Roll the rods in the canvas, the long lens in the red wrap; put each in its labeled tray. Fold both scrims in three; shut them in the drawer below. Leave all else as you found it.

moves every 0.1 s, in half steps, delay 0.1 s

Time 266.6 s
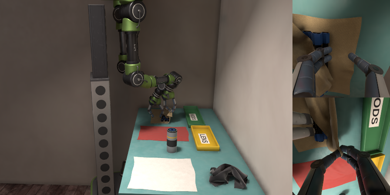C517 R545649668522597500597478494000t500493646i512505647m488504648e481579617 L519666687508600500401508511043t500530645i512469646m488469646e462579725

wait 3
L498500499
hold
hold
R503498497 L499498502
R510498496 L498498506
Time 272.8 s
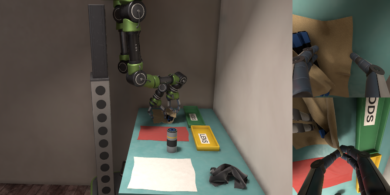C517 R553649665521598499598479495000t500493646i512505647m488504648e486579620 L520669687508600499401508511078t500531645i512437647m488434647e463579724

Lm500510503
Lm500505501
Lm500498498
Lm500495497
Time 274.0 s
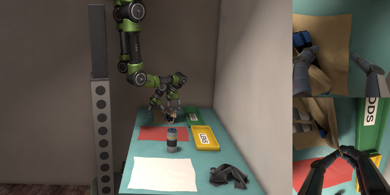C517 R553649665521598499598479495000t500493646i512505647m488504648e486579620 L519667688508600499401508511083t500532646i512437647m488427644e461579725

Lm500508503
Lm500506502
hold
hold
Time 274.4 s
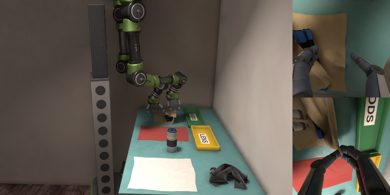C517 R552649665521598499598479495000t500493646i512505647m488504648e486579620 L517665689508600499401508511079t500532646i512437647m488435647e459579726

hold
hold
hold
hold
R494500500 L497496507t500495500i500504500m500504500
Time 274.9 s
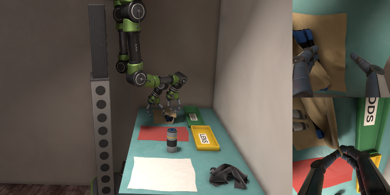C517 R553649665521598499598479495000t500493646i512505647m488504648e486579620 L517665689508600499401508511078t500532646i512437647m488436647e459579726

R489502500 L496492516500498500500i500511500m500511500
R481506499 L494488530i500511500m500511500
R473508497501500498500 L491484542501496498500t500498500i500511500m500511500
R469512496 L492482551501494498500i500511500m500511500
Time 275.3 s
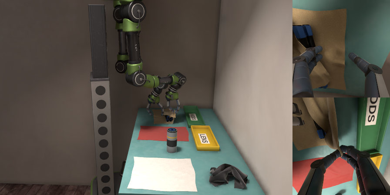C517 R550650665521598499598479495000t500493646i512505647m488504648e484579619 L517663693508600499401508510062t500527646i512448647m488447647e456579728

R467512495 L492484555501494498500i500511500m500511500
R471514497501502498500 L496488557501494498500i500511500m500511500
R471516497500502496500 L496492557500496500500i500512500m500512500
R473518497 L500494556i500512500m500512500
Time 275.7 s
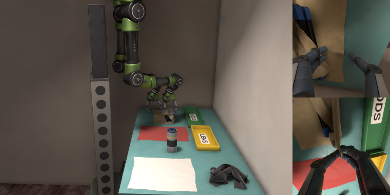C517 R545652665522597499597478494000t500493646i512505647m488504648e480579616 L516661702509600499401509507049t500526646i512461647m488460647e451579729

R473520497500500496500 L501496555501498503500i500512500m500512500
R476520496500500496500 L503498555t500499500i500503500m500504500
R476522496500500494500 L503500555t500493498i500504499m500503499
R476522496 L505504556501500503500t500500499i500504500m500504500
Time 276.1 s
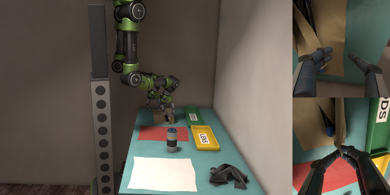C517 R542656664525597498597475494000t500493646i512505647m488504648e477579614 L516660712507600499400507506038t500525645i512470647m488469647e449578728

R476524496500500496500 L505506556t500496499i500505499m500505499
R477524497500500496500 L507506557t500492497i500509498m500509498
R479528498500500494500 L507508557501500503500t500501501i500501500m500501500
R479528498 L509508556t500505502i500500501m500501501
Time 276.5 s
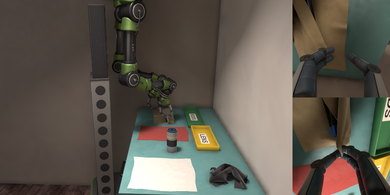C517 R538660664528596498596472494000t500493646i512505647m488504648e475579612 L518662721506600499400506506025t500519643i512477646m488476645e450578726

R479528498500500494500 L512510555503500503500i500498501
R483524499 L511508546503500503500
R487518499 L508506534t500502500
L503502519
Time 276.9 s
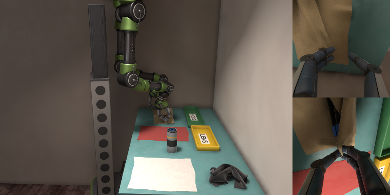C517 R535664664530595498595469494000t500493646i512505647m488504648e473578610 L520663730504600499400504506033t500526646i512475647m488475647e453579725

R496504498
hold
hold
hold
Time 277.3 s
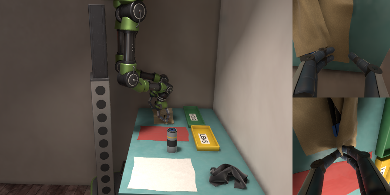C517 R535665664531595498595469494000t500493646i512505647m488504648e473578610 L520663731504600500400504506034t500526646i512475647m488475647e454579725

L498500499
L501498498t500508500i500492500m500492500
R498498499 L503498497t500516500i500483500m500483500
R498496499 L509494495t500523500i500476500m500476500
